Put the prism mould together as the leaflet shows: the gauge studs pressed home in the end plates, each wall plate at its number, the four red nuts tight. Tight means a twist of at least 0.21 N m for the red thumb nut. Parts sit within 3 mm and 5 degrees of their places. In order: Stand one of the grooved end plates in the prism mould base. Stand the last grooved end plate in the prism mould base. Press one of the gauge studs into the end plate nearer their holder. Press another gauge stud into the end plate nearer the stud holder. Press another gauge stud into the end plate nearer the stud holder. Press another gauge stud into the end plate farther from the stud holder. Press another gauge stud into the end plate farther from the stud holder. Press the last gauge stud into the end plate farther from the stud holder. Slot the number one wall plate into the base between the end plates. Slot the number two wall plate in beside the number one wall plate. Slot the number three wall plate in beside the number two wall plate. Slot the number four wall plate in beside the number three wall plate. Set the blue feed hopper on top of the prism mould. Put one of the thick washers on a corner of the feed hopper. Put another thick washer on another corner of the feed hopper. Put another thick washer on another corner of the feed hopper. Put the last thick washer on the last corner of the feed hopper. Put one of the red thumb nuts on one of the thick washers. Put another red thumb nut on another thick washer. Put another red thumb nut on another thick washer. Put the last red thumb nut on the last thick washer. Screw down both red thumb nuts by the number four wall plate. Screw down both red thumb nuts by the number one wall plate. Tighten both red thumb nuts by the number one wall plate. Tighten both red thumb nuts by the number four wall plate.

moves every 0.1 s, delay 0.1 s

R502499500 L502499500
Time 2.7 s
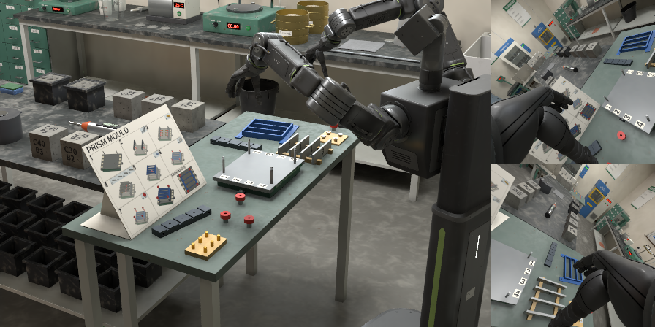C524 R554662801500600500433500575080t513490603i518589604m503590605r489590602l476588586e643610805 L498658725500600500567500426081t513510603i518411604m503410605r489410602l476412586e548634645

B503500500
B511500500
B523501499
B534501498
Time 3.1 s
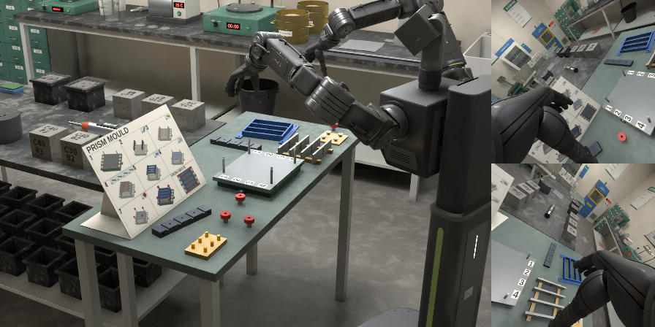C524 R552661804500600500434500575080t513490603i518589604m503590605r489590602l476588586e640610809 L496658728500600500567500426081t513510603i518411604m503410605r489410602l476412586e545634648

B543502498
B550502498
B554502498
B556501498
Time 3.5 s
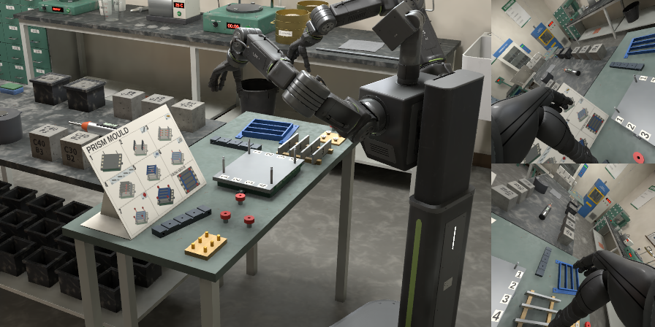C524 R537662820500600500434500575080t513490603i518589604m503590605r489590602l476588586e626610824 L480658745500600500566500425081t513510603i518411604m503410605r489410602l476412586e530634664

B555502497
B551502497
B546501498
B538501499
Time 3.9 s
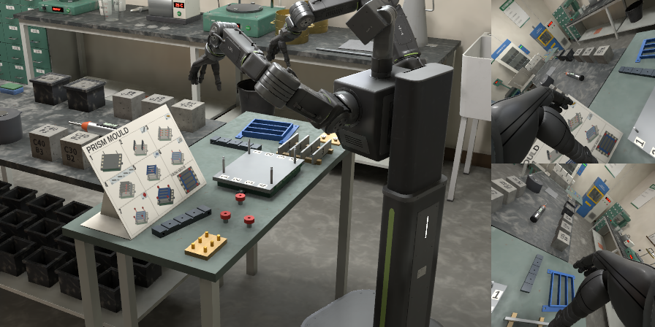C524 R523662837500600500435501576080t513490603i518589604m503590605r489590602l476588586e612610840 L465659762501600500566499425081t513510603i518411604m503410605r489410602l476412586e515634680

B528501499
B517501499
hold
R503499498
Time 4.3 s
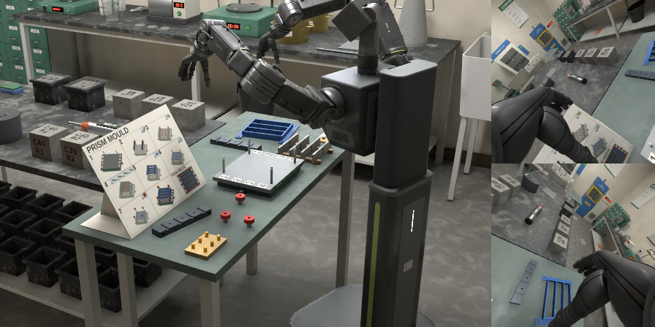C524 R517662844500600500435500576080t513490603i518589604m503590605r489590602l476588586e607610846 L459658769501600500566500424081t513510603i518411604m503410605r489410602l476412586e509634686

hold
hold
hold
hold
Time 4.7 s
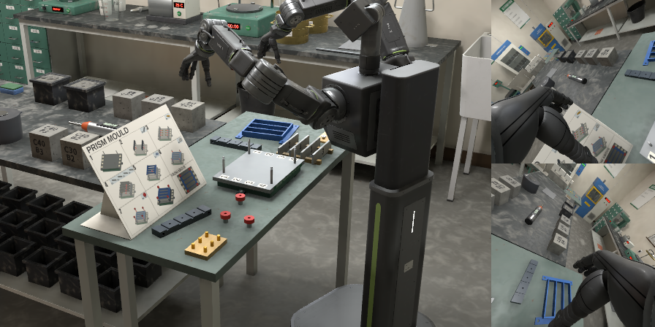C524 R518662843500600500435500576080t513490603i518589604m503590605r489590602l476588586e607610846 L460658768500600500566500424081t513510603i518411604m503410605r489410602l476412586e509634687

hold
hold
hold
hold
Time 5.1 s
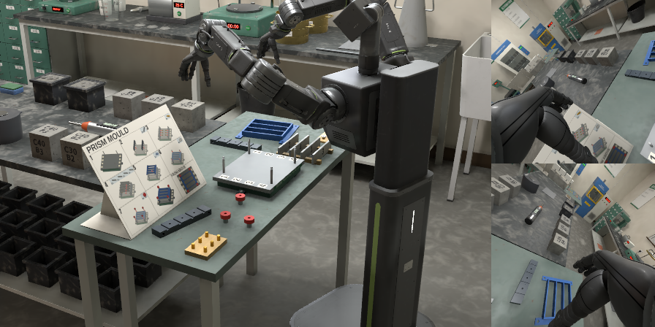C524 R518662843500600500435500576080t513490603i518589604m503590605r489590602l476588586e607610846 L460658768500600500566500424081t513510603i518411604m503410605r489410602l476412586e509634687

hold
hold
L499501500501499500500
L495505500504497500500
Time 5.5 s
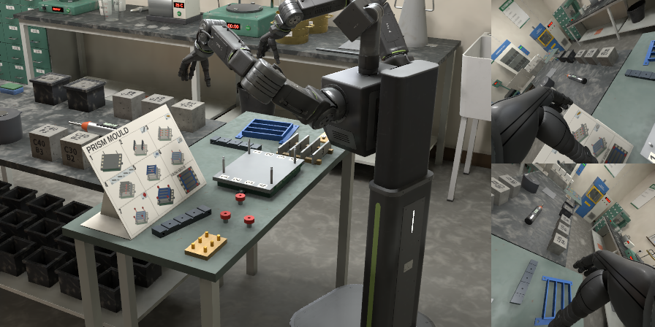C524 R517662843500600500435500576080t513490603i518589604m503590605r489590602l476588586e607610846 L459658768500600500566500425081t513510603i518411604m503410605r489410602l476412586e509634687

L488511501508493499500
L480518504512490498500e489522494
L474525508516487498500e484530494
L470533514521486497500e480538495
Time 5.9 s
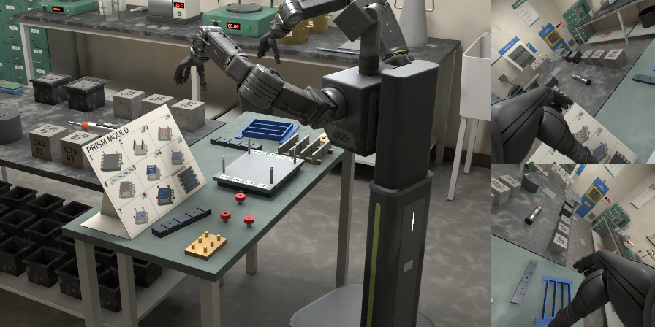C524 R518662843500600500435500576080t513490603i518589604m503590605r489590602l476588586e607610846 L455663769502600510571506430081t513510603i518411604m503410605r489410602l476412586e507637685

L471540523525486496500e478544497
L475545535528487494500e474551502
L484548550531491492500e470555510
L496548566534495491500e467558518
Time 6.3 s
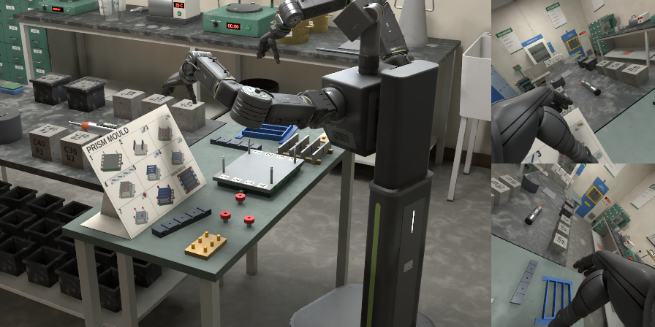C524 R518662843500600500435500576080t513490603i518589604m503590605r489590602l476588586e607610846 L444678780504591542583520448081t513510603i518411604m503410605r489410602l476412586e498656685

L511542583537502491500e465557528
L521526590538508496500e466554537
L522504585537513505500e469545540
L519484572534515515500e475534539
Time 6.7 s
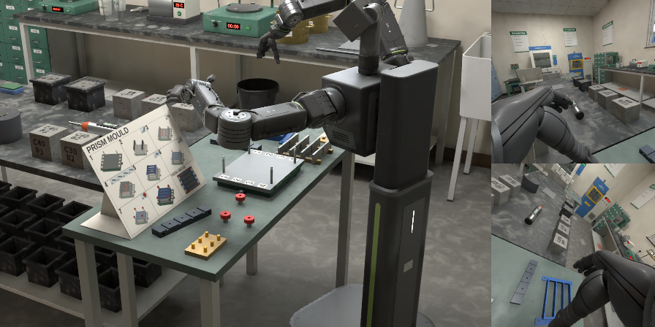C524 R517662843500600500435500576080t513490603i518589604m503590605r489590602l476588586e607610846 L447687809512566574582535455081t513510603i518411604m503410605r489410602l476412586e487674695

L520474561530519522500e479524538
L528474554524524526500
L540482550518529528500e483515541
L550494546511533528500e484511543
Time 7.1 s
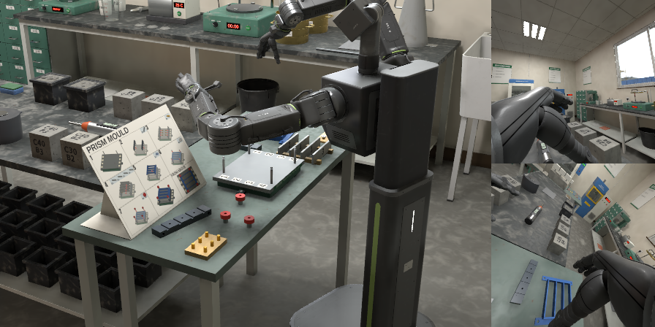C524 R518662843500600500435500576080t513490603i518589604m503590605r489590602l476588586e607610846 L455679829518546587556568453081t513510603i518411604m503410605r489410602l476412586e480680708

L559510541503536528500e486509543
L562526535494537527500e488506543
L559539528486536527500e490502542
L551550520479534527500e491497544
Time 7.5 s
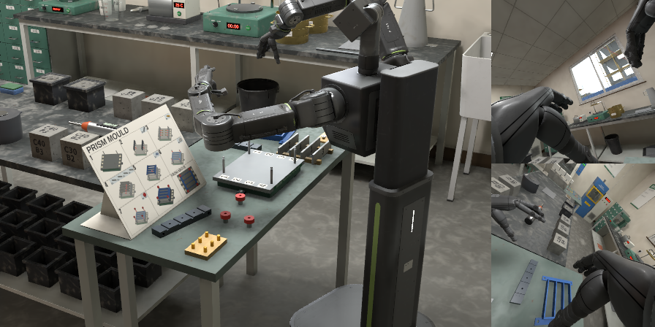C524 R518662843500600500435500576080t513490603i518589604m503590605r489590602l476588586e607610846 L475686841536555575510578438081t513510603i518411604m503410605r489410602l476412586e476683722

L540557513474530527500e493494542
L527559506470524527500e495494539
L515556501469518527500e497494535
L504550498470513526500e498492533
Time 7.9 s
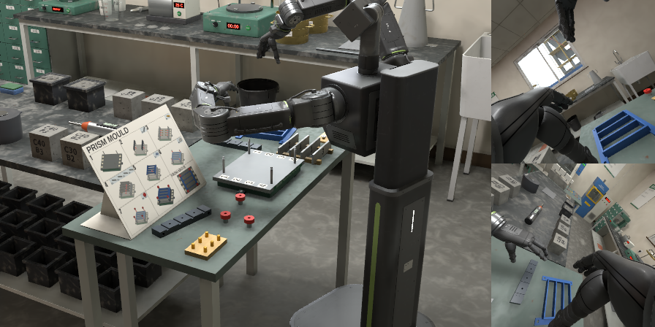C524 R518662843500600500435500576080t513490603i518589604m503590605r489590602l476588586e607610846 L486706843534584542468552421081t513510603i518411604m503410605r489410602l476412586e474681735

L495543495472509524500e499490530
L489536494475505523500e500491525
L487527494478502520500e501492521
Re499501501 L487519495483501517500
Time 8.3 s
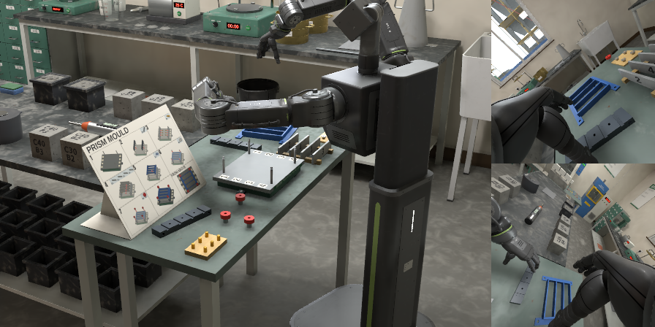C524 R518662843500600500435500576080t513490603i518589604m503590605r489590602l476588586e607610846 L482720841512599512452516414081t513510603i518411604m503410605r489410602l476412586e474678743

L489513496487500513500
L494508497492500509500
hold
L500500499
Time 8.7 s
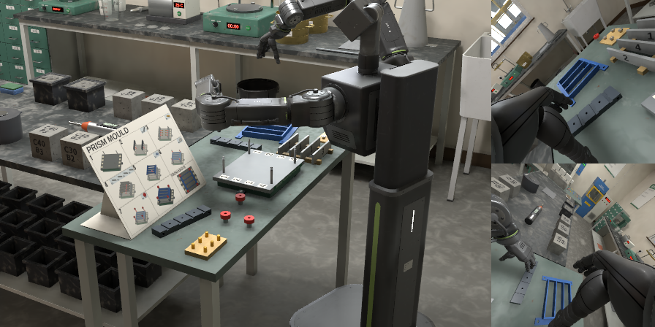C524 R518662843500600500435500576080t513490603i518589604m503590605r489590602l476588586e607610846 L479724839500600500451500413081t513510603i518411604m503410605r489410602l476412586e474677746

hold
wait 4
L503498500
hold
hold
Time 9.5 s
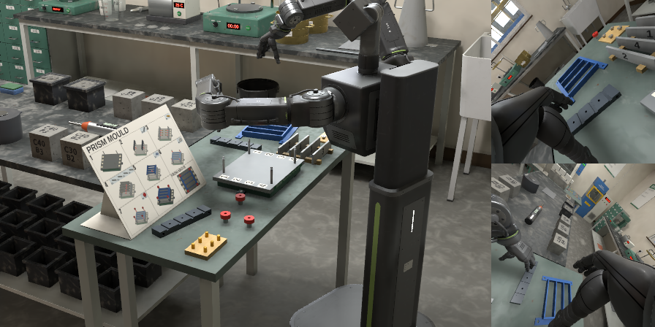C524 R518662843500600500435500576080t513490603i518589604m503590605r489590602l476588586e607610846 L479723839500600500451500413081t513510603i518411604m503410605r489410602l476412586e474677746

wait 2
R499499501500499501500
R494498503501498504500
R485496507502496509500
R476494511504493515500e497510512
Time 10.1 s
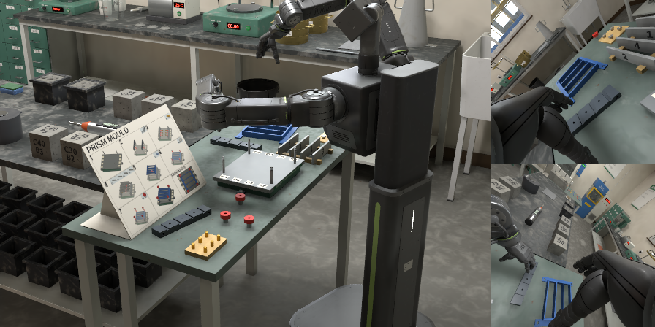C524 R516661844498600500434498575080t513490603i518589604m503590605r489590602l476588586e606611846 L479723839500600500451500413081t513510603i518411604m503410605r489410602l476412586e474677746

R466492514505489520500e496514517
R459489514506485525500e495517521
R455486513507481529500e495520524
R454484509508476531500e495524527
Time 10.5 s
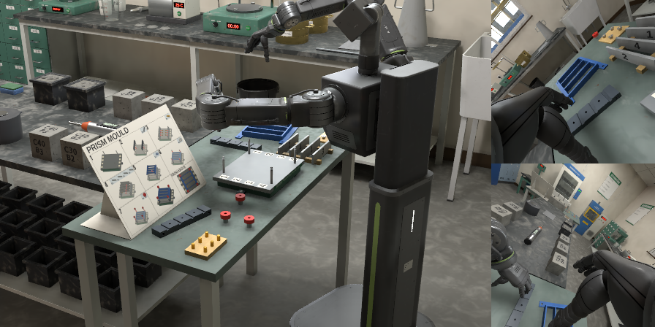C524 R503659848475597504427479565080t513490603i518589604m503590605r489590602l476588586e605615852 L479723839500600500451500413081t513510603i518411604m503410605r489410602l476412586e474677746

R457484502509471532500e495528529
R463487495509466531500e496532530
R473494486510462528500e497536531
R485505480511458523500e497539531
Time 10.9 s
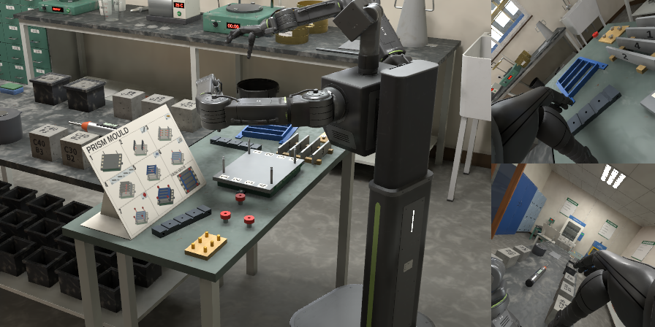C524 R488653849443582500423447536080t513490603i518589604m503590605r489590602l476588586e604624861 L479723839500600500451500413081t513510603i518411604m503410605r489410602l476412586e474677746

R498519475513455517500e498542531
R511536474515453510500e499545530
R524554476517453503500e501547528
R536570481519455495500e502547525
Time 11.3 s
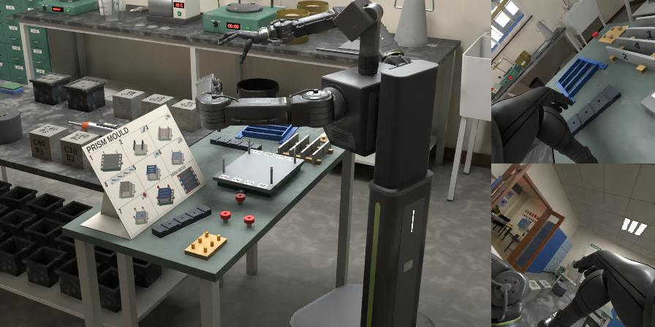C524 R486659840434572480428431488080t513490603i518589604m503590605r489590602l476588586e604637870 L479723839500600500451500413081t513510603i518411604m503410605r489410602l476412586e474677746

R545582490521458488500e504545522
R552589500522462483500e505542519
R556591510523467479500e504538515
R557588518523473476500e505535512
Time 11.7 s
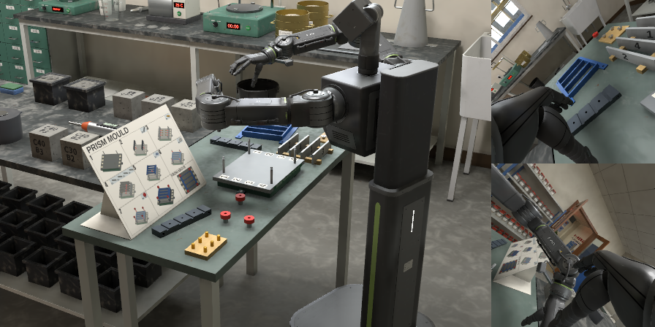C524 R500686837455585472438448442080t513490603i518589604m503590605r489590602l476588586e606651877 L479723839500600500451500413081t513510603i518411604m503410605r489410602l476412586e474677746

R555581524523478475500e505534510
R551571528521482476500e504528507
R545558528519486479500e503522505
R537545525515490483500e503519504
